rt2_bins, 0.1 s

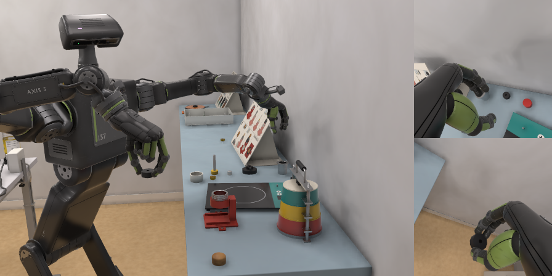R 489 -299 350, 1 -1 -100, 94 35 1, 21, tips 16 27 124, 24 63 125, 6 64 126, -11 43 56, -22 42 51. L 448 545 249, 10 6 -99, -20 -98 -8, 37, tips 15 -21 124, 24 -73 125, 6 -74 126, -10 -40 66, -22 -39 59. Base. Camera 1086 -1016 664, -51 82 -26, 85 52 -3

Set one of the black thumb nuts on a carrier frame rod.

0 128 128 128 128 128 128 238 128 128 128 128 128 128 128 128 128 128 128 128 128 128 128 128 137 111 128 127 137 155 128 128 128 128 128 128 128 128 128 128 128 128 128 128 128 128 128 128
